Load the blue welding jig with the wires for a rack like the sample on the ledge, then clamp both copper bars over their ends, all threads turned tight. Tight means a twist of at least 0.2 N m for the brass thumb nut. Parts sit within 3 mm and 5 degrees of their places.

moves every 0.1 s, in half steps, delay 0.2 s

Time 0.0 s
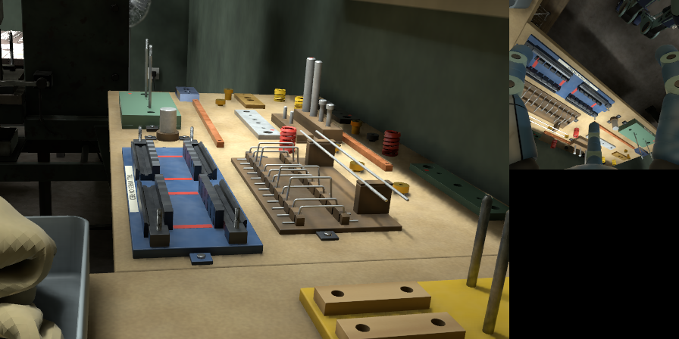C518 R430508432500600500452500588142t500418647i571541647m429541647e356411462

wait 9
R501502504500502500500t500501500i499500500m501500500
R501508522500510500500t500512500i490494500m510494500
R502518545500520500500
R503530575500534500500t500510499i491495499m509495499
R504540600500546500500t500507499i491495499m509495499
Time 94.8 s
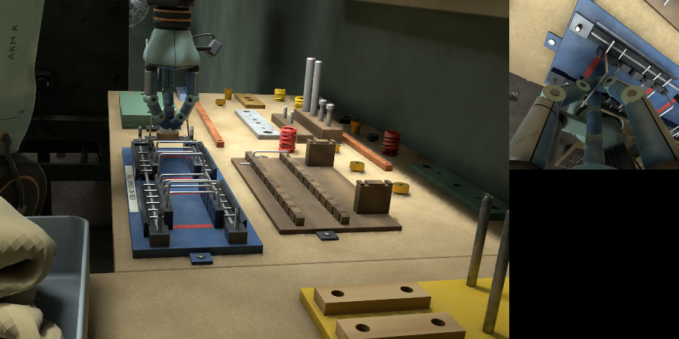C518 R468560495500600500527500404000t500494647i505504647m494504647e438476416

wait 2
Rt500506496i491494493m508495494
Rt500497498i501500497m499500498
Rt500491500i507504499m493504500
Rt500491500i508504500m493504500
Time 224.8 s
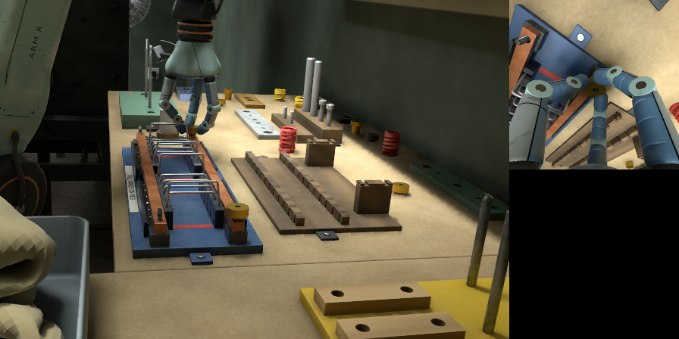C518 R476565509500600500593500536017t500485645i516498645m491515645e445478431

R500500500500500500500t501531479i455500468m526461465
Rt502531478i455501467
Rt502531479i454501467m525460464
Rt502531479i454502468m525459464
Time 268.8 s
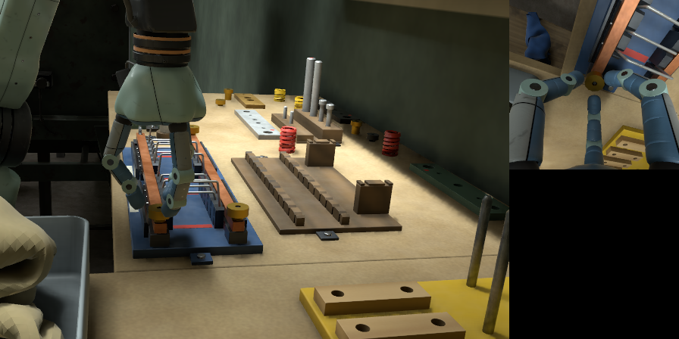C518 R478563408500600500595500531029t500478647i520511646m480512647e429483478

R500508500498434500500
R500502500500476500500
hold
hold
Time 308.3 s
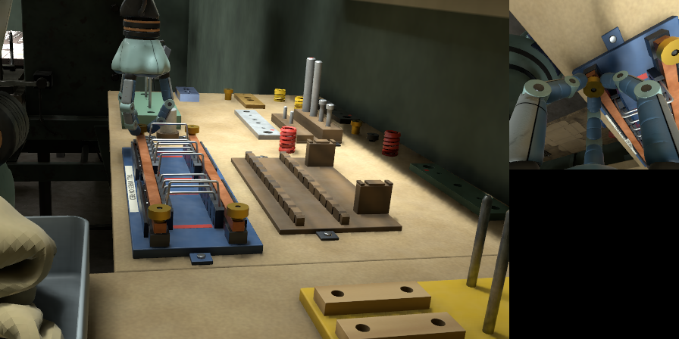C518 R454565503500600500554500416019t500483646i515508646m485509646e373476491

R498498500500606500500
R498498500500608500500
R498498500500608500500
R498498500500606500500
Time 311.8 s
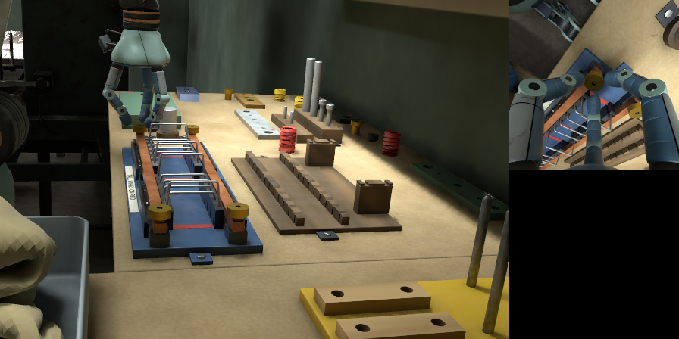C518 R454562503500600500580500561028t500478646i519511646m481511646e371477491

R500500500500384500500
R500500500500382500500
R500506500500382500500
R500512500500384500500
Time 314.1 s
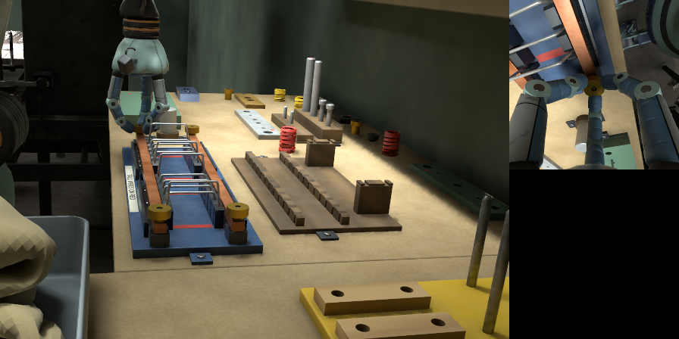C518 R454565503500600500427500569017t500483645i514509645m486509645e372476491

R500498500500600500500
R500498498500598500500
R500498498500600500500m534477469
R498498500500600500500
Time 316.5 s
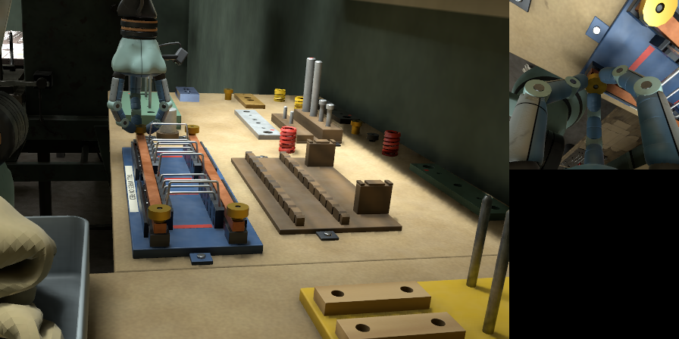C518 R453565503500600500529500404017t500484645i520503646m489507643e372476491

R502500500500500500500t501530480i454487464
hold
Rt501530479i453488463m527478474
Rt501530479
R500500500500500500500t502530479i453489463
Rt502530480
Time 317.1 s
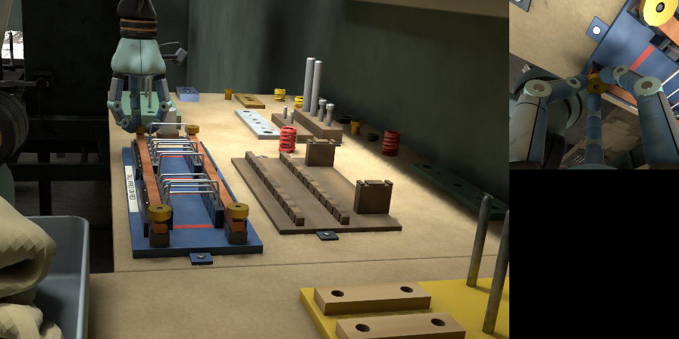C518 R453565503500600500529500404017t500484645i520504646m489507643e371477491

Rt502529480i452489463m527477475
Rt502529480
Rt501521487i461487473m521485484
Rt500507497i488497495m507494496
Rt500499500i501500500m499500500
Rt500497500i502502500m497501500
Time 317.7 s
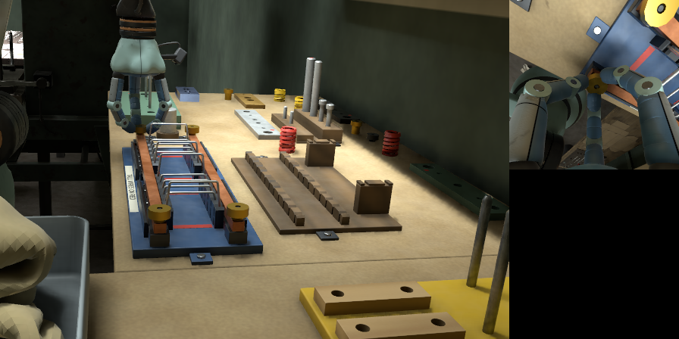C518 R453565503500600500530500405018t500484645i521505646m489507644e371477490

Rt500495500i503503500m494503500
Rt500493501i501505500m491504502
Rt500492501i500506500m492504502
Rt500496501i499505500
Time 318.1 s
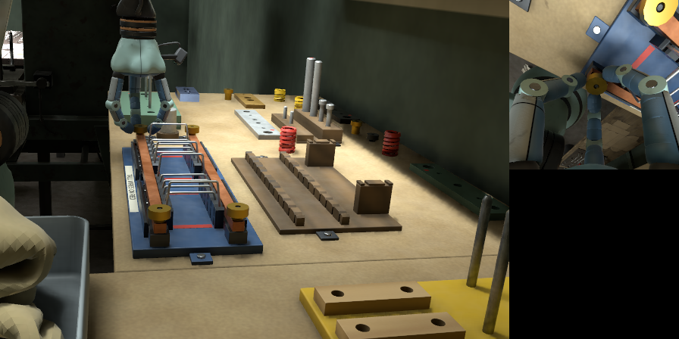C518 R453565503500600500529500404028t500478645i524507647m483510644e371477491

R502496500i499503500m497502501
R504480501500502500500
R504464501i499501500
R500454500500502500500
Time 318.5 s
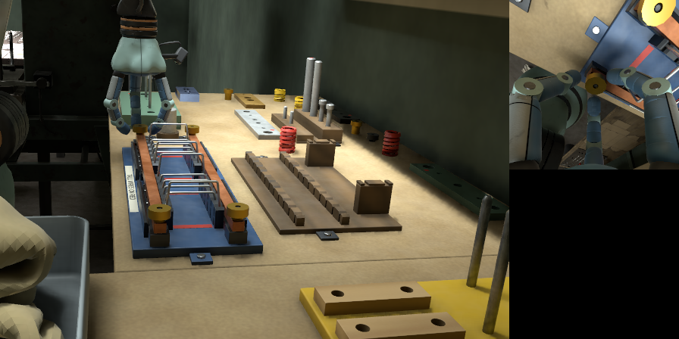C518 R454563503500600500529500404035t500474646i523512647m478513646e371477491

R494450499
R481440496
R470434493
R465430490
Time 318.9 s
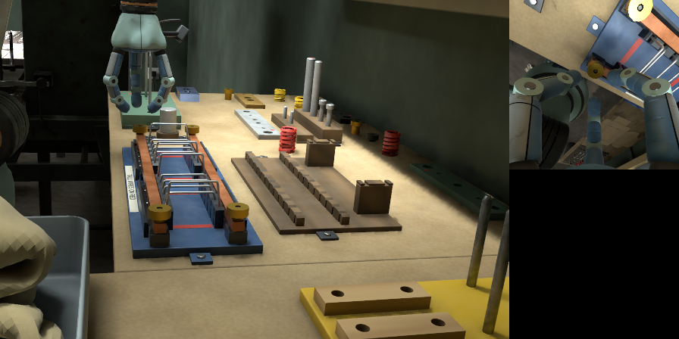C518 R453554503500600500528500404036t500474646i523513647m478513646e369477490

R463430490
R463430492
R465432491
R474446492
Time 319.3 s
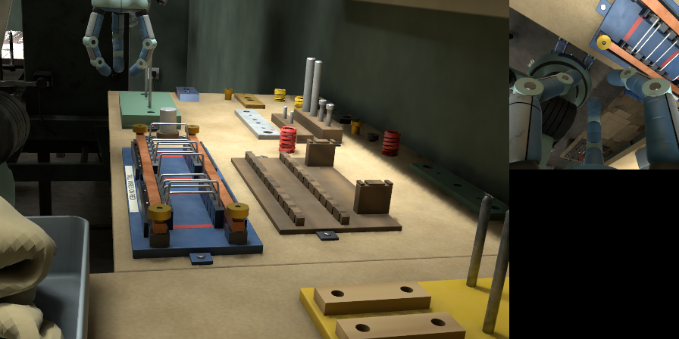C518 R444536501501600500528500404036t500474646i523513647m478513646e358481491

R483464496
R491482498
hold
hold
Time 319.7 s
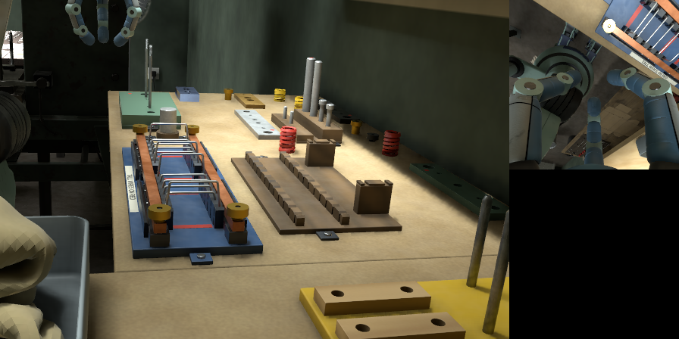C518 R440527500500600500528500404036t500474646i523513647m478513646e355482493

hold
hold
hold
hold
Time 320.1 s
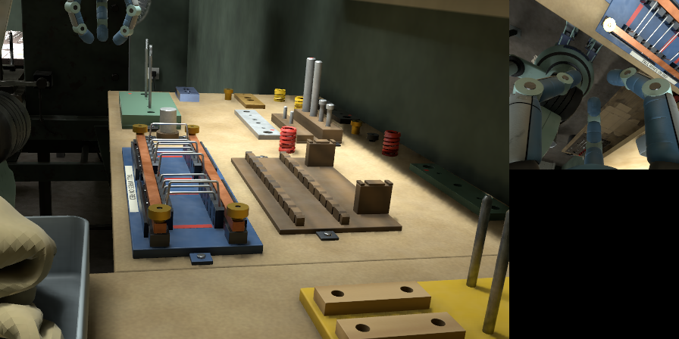C518 R440527500500600500528500404036t500474646i523513647m478513646e355482493

hold
hold
hold
hold
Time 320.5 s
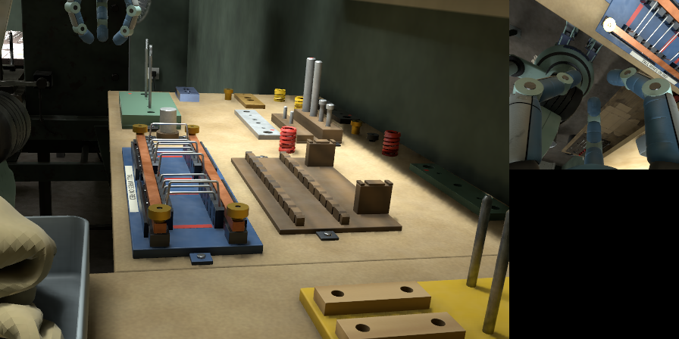C518 R440528500500600500528500404036t500474646i523513647m478513646e355482493

hold
hold
hold
hold
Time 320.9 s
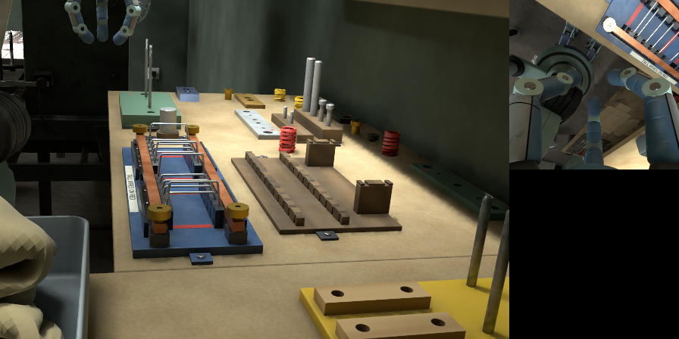C518 R440528500500600500528500404036t500474646i523513647m478513646e355482493

done
